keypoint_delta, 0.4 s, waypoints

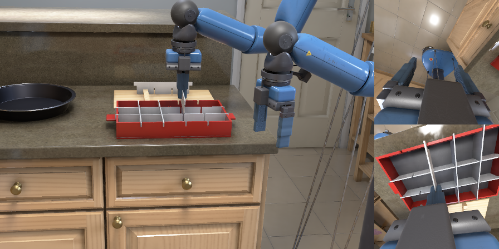R 0 411 1351, 0 100 1, -100 0 -8, 2. L 210 421 1083, 0 100 0, -37 0 93, 94. Base. Camera 507, 1 35 94, 100 -3 0

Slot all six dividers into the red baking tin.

R501506496495499498504499498 L500500500 B500500500
